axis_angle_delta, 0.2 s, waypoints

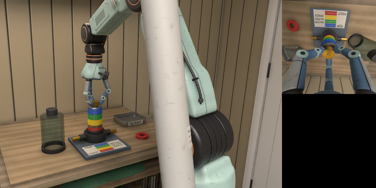R 442 -166 998, 0 -1 -100, 77 63 0, 27, tips 0 -22 146, 18 11 146, -18 10 146. Base. Camera -232 549 1275, 53 -81 -24, -83 -55 4

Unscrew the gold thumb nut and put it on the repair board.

position: 0.0 0.0 0.1; rotation: 0.00 0.00 1.00 24.7; gripper: 1.2; thumb: 0.0 1.9 -0.9; index: -2.4 -1.5 -1.5; middle: 2.6 -1.3 -1.6
base: 0.0 0.0 0.0
